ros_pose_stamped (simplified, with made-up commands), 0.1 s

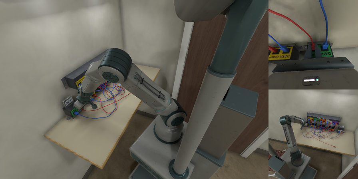R 595 228 46, 49 12 -86, -26 97 -1, 11. Base. Camera -93 442 676, 52 -58 -62, -77 -64 -4
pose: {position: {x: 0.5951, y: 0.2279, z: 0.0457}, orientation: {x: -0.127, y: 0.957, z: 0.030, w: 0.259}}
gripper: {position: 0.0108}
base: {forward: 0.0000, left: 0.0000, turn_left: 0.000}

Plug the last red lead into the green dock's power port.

pose: {position: {x: 0.5946, y: 0.2274, z: 0.0446}, orientation: {x: -0.128, y: 0.958, z: 0.027, w: 0.256}}
gripper: {position: 0.0258}
base: {forward: -0.0001, left: 0.0000, turn_left: 0.000}
